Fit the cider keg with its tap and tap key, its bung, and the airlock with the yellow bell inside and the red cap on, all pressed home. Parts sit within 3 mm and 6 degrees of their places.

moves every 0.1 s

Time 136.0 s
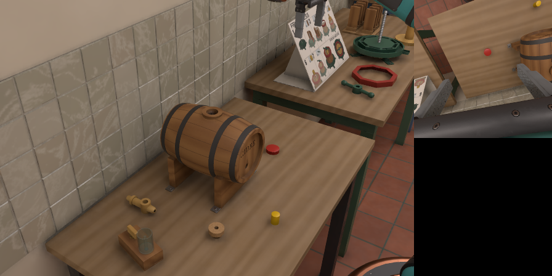C534 R573617557500600500439500421110

R501499499
R496494495
R490487490501500501460
R475484479502500503460
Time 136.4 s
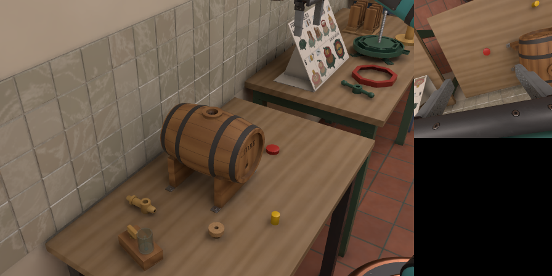C534 R571615555500600500439500421093

R460487466504500505460
R447495456505500506466
R440504450506500507500
R438513448506500509500
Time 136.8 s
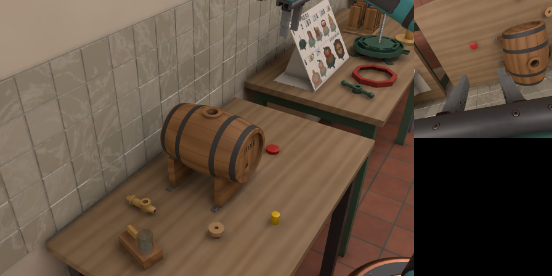C534 R554613542494600506439501421048

R438520448506499510500
R439525450507499511500
R439530452508499511500
R440535454508499512500
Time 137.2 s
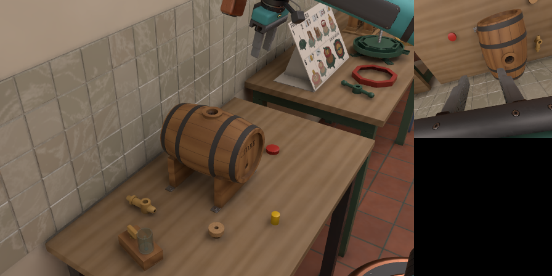C534 R533622526483597515439501421048

R442538455508499512500
R443541458508498513500
R444544460508498513500
R445547463508498513500
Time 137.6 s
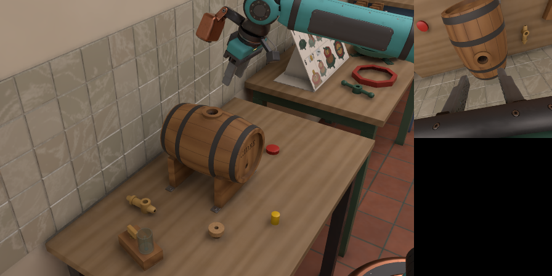C534 R514636512470592523440501420048

R446550465508498512500
R446552468508498512500
R447554470508498512500
R448556473508498512500
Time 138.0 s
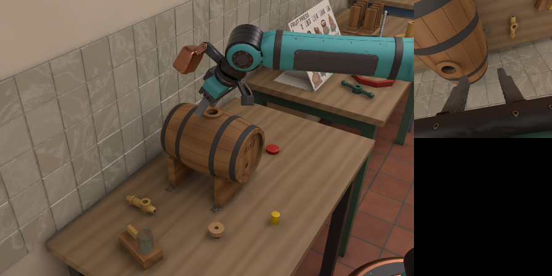C534 R496653502458585531442501419048

R449558475507498512500
R449561478507498511500
R450562480506498510500
R451564484505498509500
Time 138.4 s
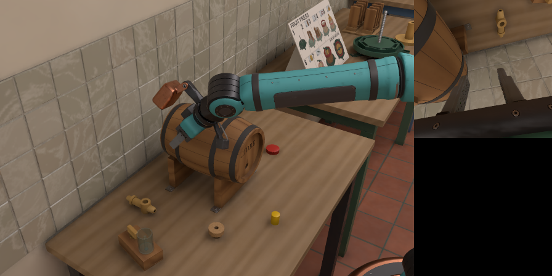C534 R479673495448577537443501418048

R453564486505498508500
R454566489
R456567490502499504500
R459567493
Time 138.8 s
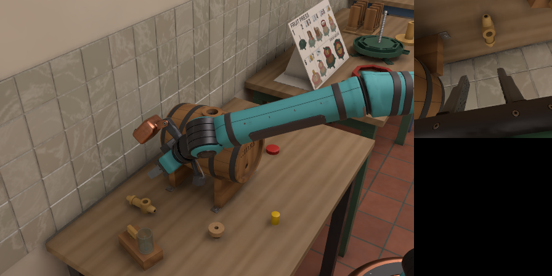C534 R463695491443572539444500417048

R464563496500499501500
R472553498
R482542499
R491527500
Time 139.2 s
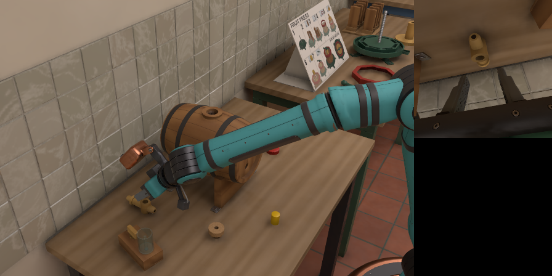C534 R454713490442572538445500417048

R497513500
hold
hold
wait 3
R502497501
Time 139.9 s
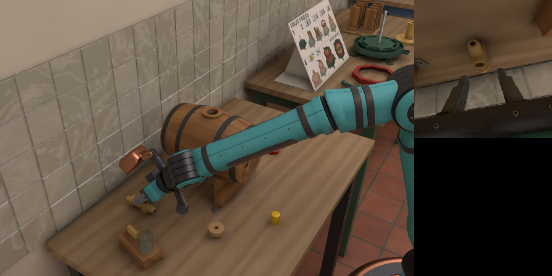C534 R453715490442572538445500417048

hold
hold
hold
R501499500
R501505500
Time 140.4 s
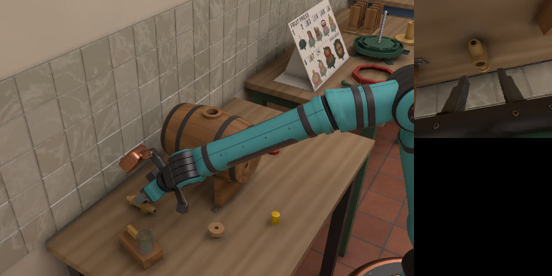C534 R453715491442572538445500417048

R502512501
R502519501
R502522501
R501519500
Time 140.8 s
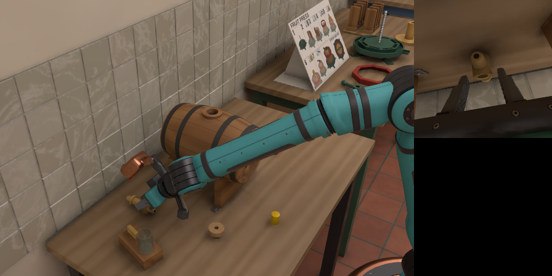C534 R453721491442572538445500417048

R501514500
R501507500500499500500
R501503500
hold
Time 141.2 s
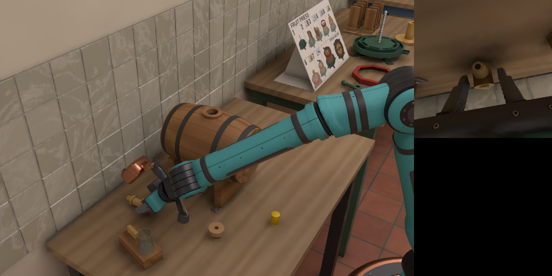C534 R453724491442572538446500416048

R501499500500500500460
R501498500500500500460
R501498500500500500465
hold
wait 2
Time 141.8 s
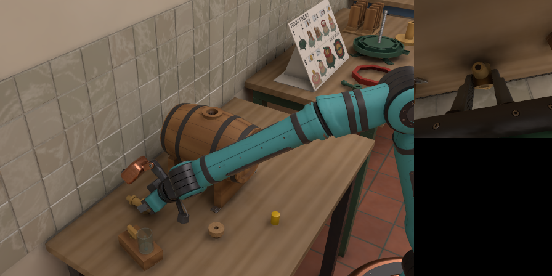C534 R453725491442572538446500416029

R508488499
R517477498
R536466493
R554463489
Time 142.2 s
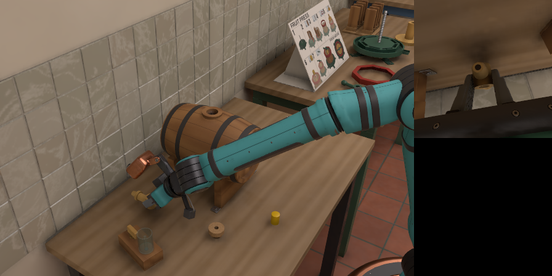C534 R460718490442572538446500416029

R569467484
R577473481
R580480479
R581485478
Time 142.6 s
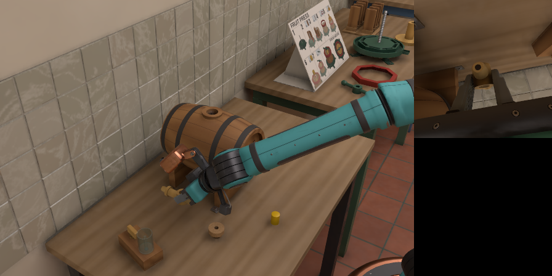C534 R484709483441572538446500416029

R582489476
R583491476500501499500
R584493479
R584493484
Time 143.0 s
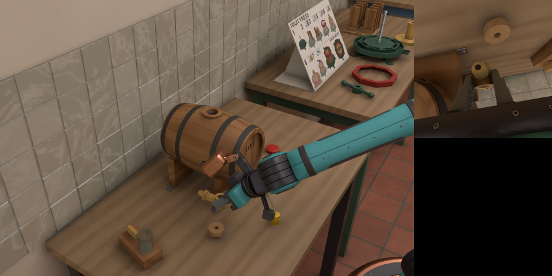C534 R511706475442572539445501416029

R584492494
R583490505
R579488522
R570486536
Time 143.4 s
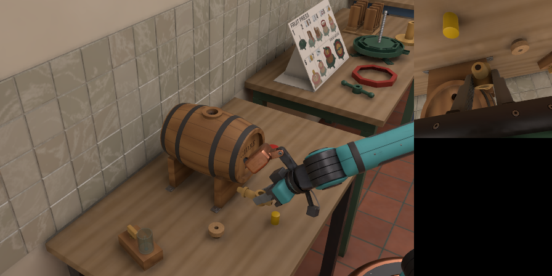C534 R538703478442572538445500416029

R551487547
R531490551
R509495545
R495499535
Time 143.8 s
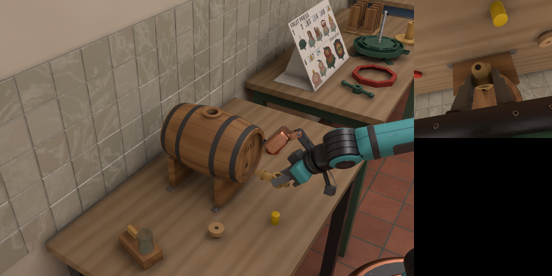C534 R548701493442572538445500416029

R491501521
hold
hold
hold
hold
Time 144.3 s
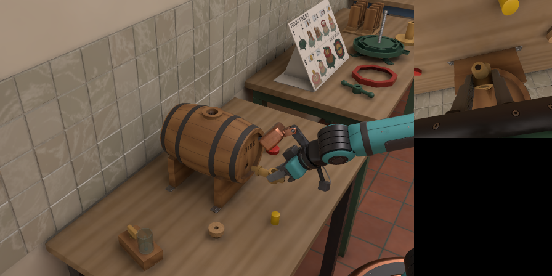C534 R546701497443572538445501416029

hold
hold
R500499499
R500499498
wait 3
R498499501
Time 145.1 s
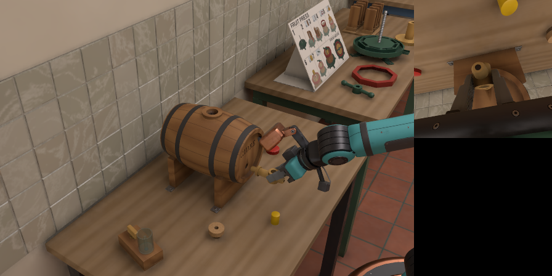C534 R546701497443572538445501416029

R496499503
R492499506
R491499507
R490499507
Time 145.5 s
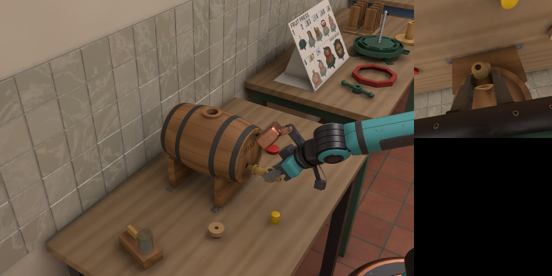C534 R543701499442572538445501416029

R490499507
R489498507
R489498507
R489499507
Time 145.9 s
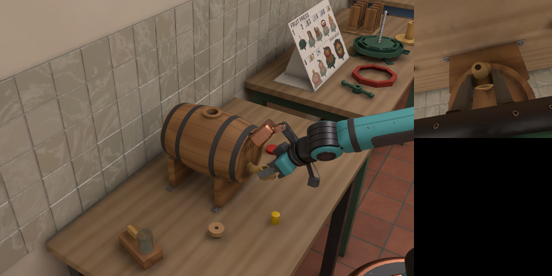C534 R539701501443572538445501416029

R490499506
R493499504
hold
R494499503
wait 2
R497499502
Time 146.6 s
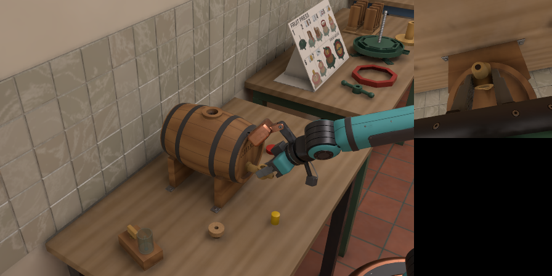C534 R539701502443573538445501416029

R499499500
R501499499
R502499498
hold
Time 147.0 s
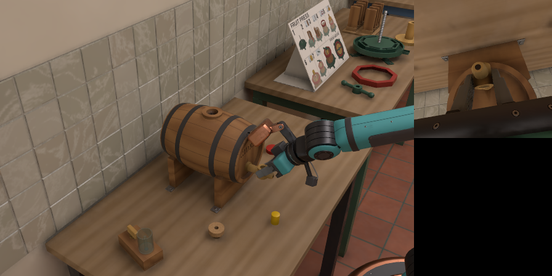C534 R539701502443572538445501416029

hold
R501499499500500501522
R500499500
hold
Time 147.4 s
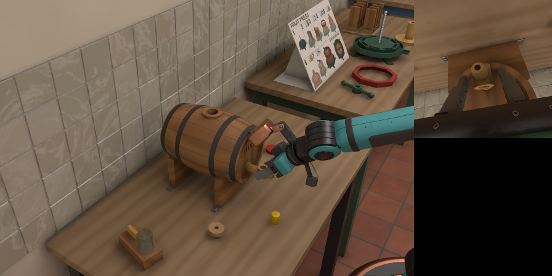C534 R539701502442572538445500416051

hold
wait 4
R506490494
R510481486500498500494
R505468470500494499500
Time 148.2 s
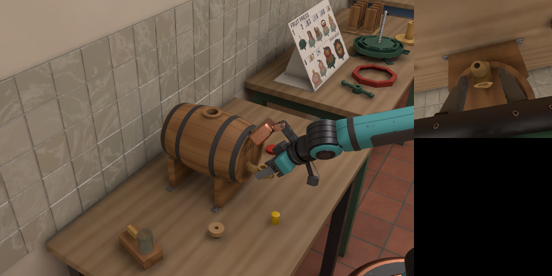C534 R540699500442572538445500416050

R493462456499488498500
R475461446498483497500
R461466443498479496500
R450473444498476495500
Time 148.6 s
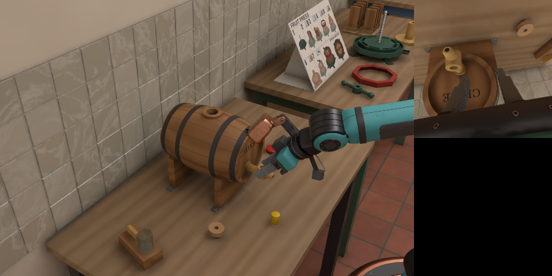C534 R534687485439574528459501409045

R443479448498474495500
R438486453498473495500
R435491458498472495500
R433496463499471495500
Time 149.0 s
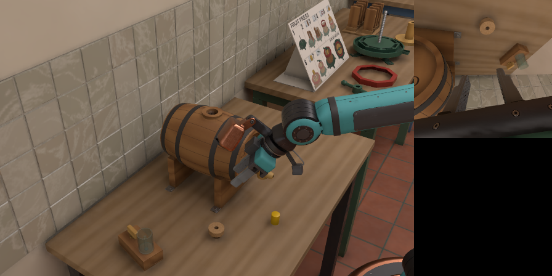C534 R515682469439579508488501401045

R432500468499470496500
R430505472500470496500
R429509477500470496500
R427513481500471497500
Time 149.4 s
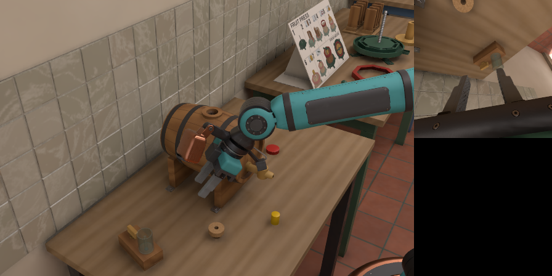C534 R492683459444582489521501402045

R426517484500472497500
R426522488500473498500
R428526491500474498500
R434530495500478499500
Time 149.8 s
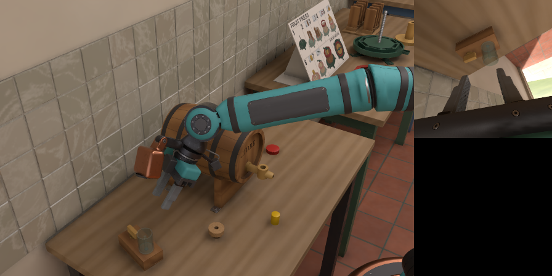C534 R468690455453584473550500414045

R442532498500482500500
R458531499499487501500
R474527500499491501500
R488517500
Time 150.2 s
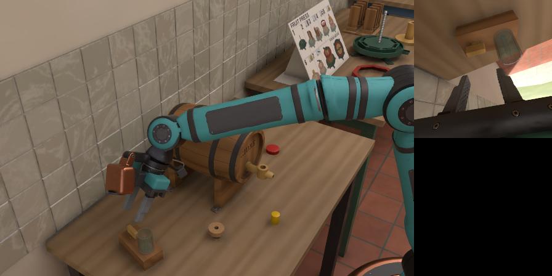C534 R451701454459584465565500424045

hold
hold
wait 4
R502498501
hold
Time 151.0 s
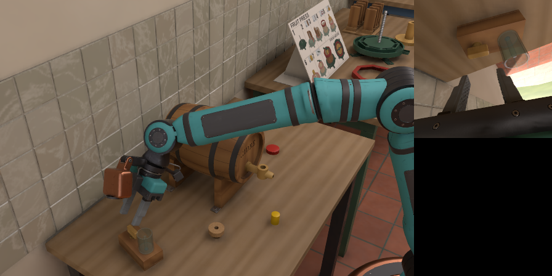C534 R450703455459584464566500425045

hold
hold
R501508501500499500500
R501518501
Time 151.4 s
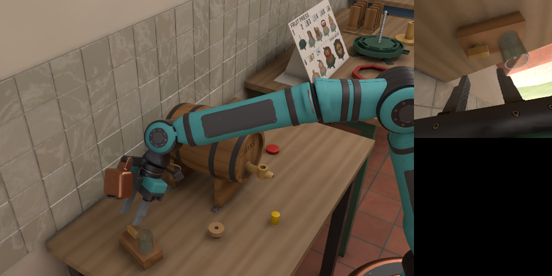C534 R450704455459584464567500425045

R501529501
R501532501
R501529501
R502523501
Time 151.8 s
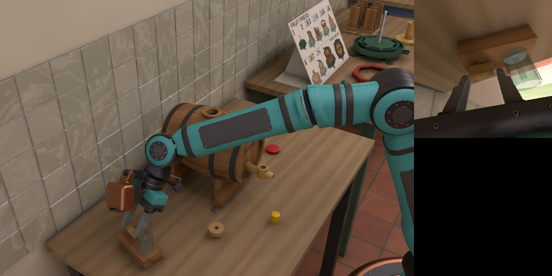C534 R450715455460584464567500426045

R501513501
hold
hold
R501499500500500500460
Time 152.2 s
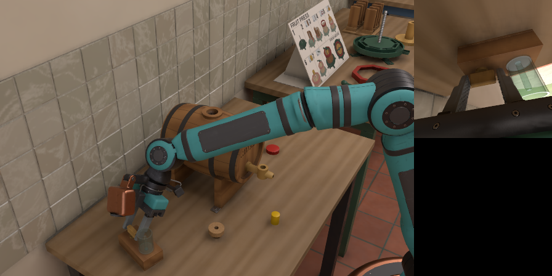C534 R450717455460584464567500426045

R501498500500500500460
R501498500500500501461
hold
hold
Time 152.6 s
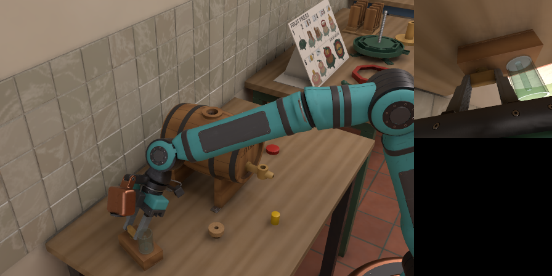C534 R450717455459584464567500426039

R501498500500500500500
hold
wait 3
R502487500
R503476500
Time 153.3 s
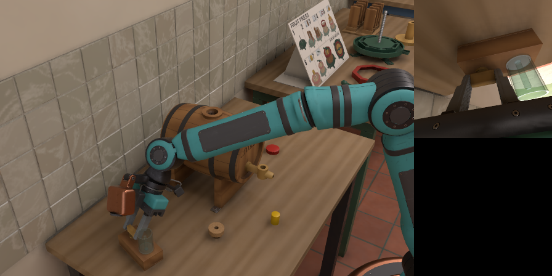C534 R450716455459584464567500426039

R508462502500502500500
R516456505500505500500
R533451510500511500500
R550450516500517500500
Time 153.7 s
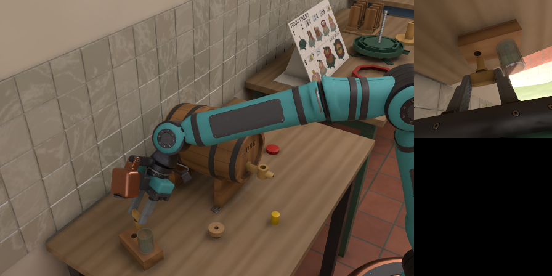C534 R456702457457584467561500421039

R564452520500522500500
R570457522500525500500
R571461523501528500500
R571464523501529500500
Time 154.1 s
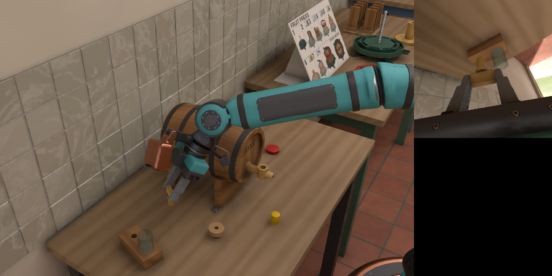C534 R478688464449584480536500407039

R571466524501530500500
R571468525500531500500
R571470527500532500500
R572472529500532500500
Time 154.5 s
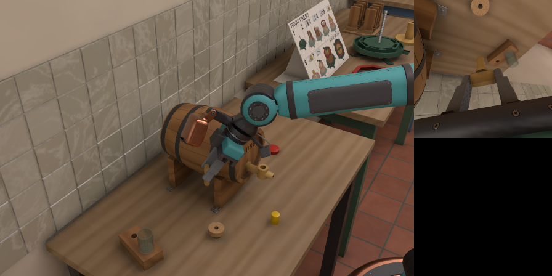C534 R502678472445584499501499400039

R573474533501531499500
R573478538501530499500
R571487545501529499500
R567498551501528500500
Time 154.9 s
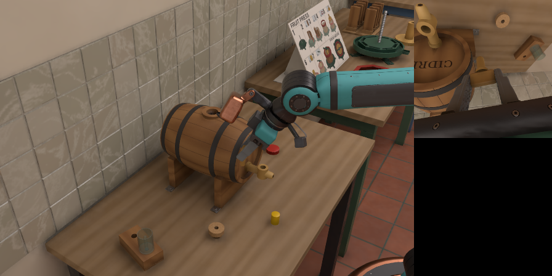C534 R525672485448584517468499405039

R555516553501525499500
R541529550501521499500
R525536537501515499500
R513534523501510499500
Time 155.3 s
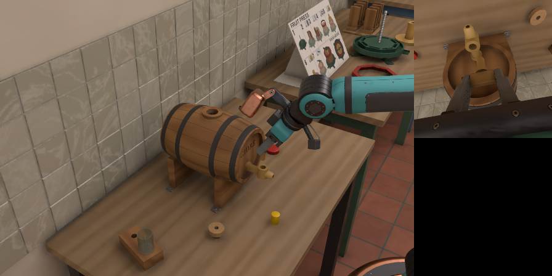C534 R538680500453584528447500415039

R506522511
hold
R501503501500501500500
hold
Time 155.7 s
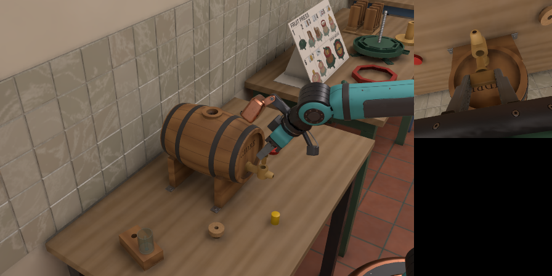C534 R539685502455584530445500417039

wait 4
R500499499
hold
hold
hold
R501502500
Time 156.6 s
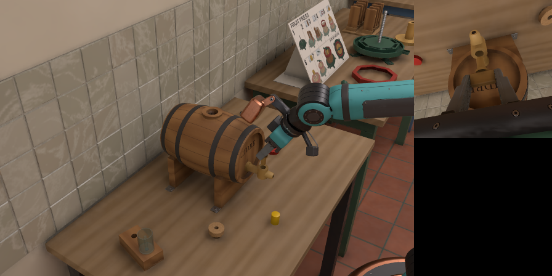C534 R539685502455584530445500417039

R501505500
R501509500
R501511500
R501512499
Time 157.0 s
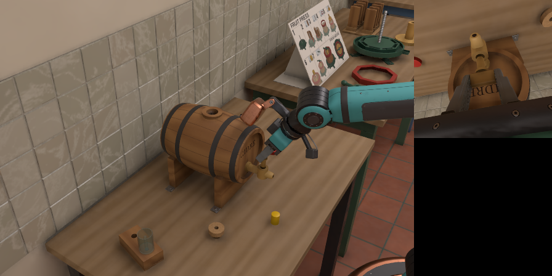C534 R539688502455584530445500417039

R501512499
R500512499
R501513500
R500513500
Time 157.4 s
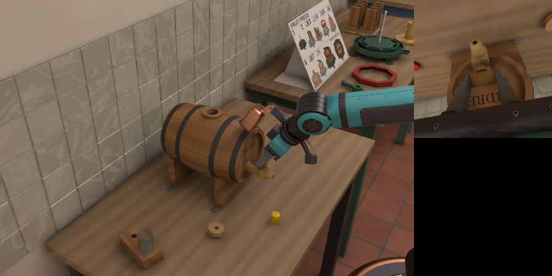C534 R539692502455584530445500417039

R500512500
R500508500
hold
hold
hold
